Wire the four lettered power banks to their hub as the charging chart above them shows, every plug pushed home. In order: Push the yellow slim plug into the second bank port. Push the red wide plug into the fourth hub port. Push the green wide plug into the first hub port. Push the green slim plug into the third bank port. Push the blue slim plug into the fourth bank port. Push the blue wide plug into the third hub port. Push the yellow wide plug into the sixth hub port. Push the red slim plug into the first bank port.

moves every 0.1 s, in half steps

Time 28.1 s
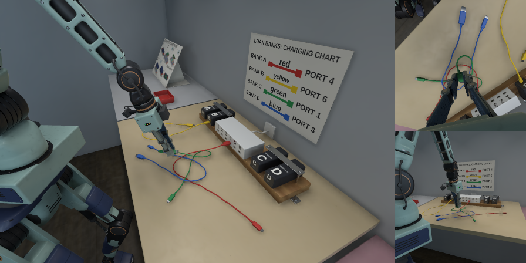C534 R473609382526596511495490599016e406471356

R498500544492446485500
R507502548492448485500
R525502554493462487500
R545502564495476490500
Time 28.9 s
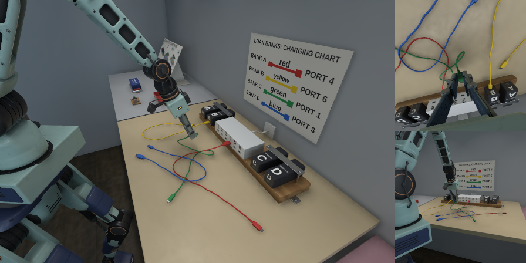C534 R493609408532594515459499591016e419479366

R572514553e551540527
R563522544
R545522528
R525518514
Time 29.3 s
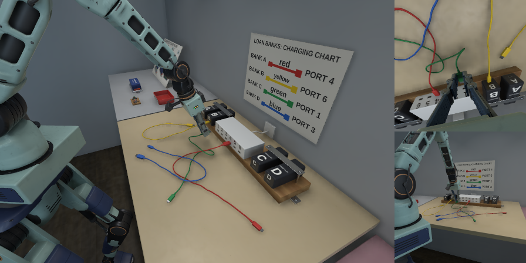C534 R505614416532594515459499591016e429487371

R511510505
R506504501
hold
hold
R500500500
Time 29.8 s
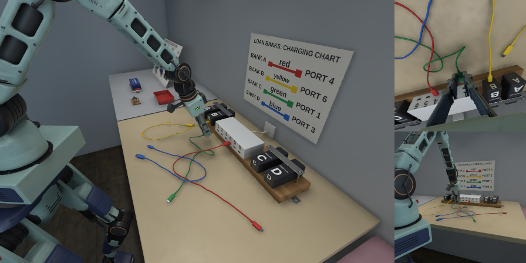C534 R506615416532593516459499591016e430489372

hold
hold
hold
hold
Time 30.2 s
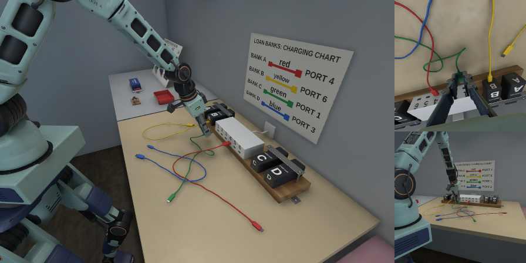C534 R506615416532593516459499591016e430489372

hold
R517500508
R532500517498500500500
R530500515
